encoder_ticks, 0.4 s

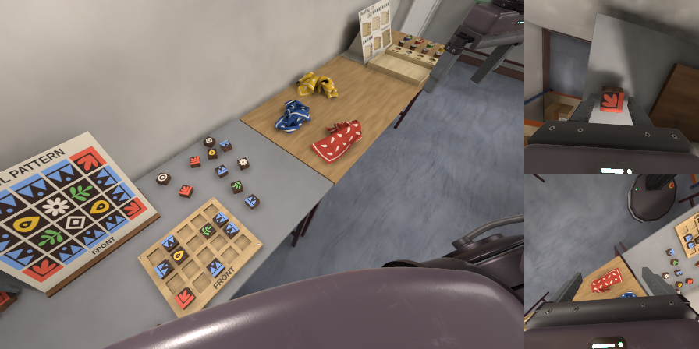R joints -3 143 -5 89 -80 53 94, 396 -498 1283, 0 0 -100, 0 100 0, 110. L joints 68 65 -112 39 -53 25 -66, 391 666 826, 0 0 -100, 63 -77 0, 60. Torso joints 814. Base. Camera 125 -19 1515, 56 -17 -81, -28 -96 0
2010,3675,1993,3066,1136,2652,3114,110,2816,2785,778,2491,1440,2327,1292,60,814,0,0,2048

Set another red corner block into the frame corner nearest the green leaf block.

2010,3675,1993,3067,1136,2651,3114,110,2812,2780,777,2484,1444,2330,1293,29,814,0,0,2048
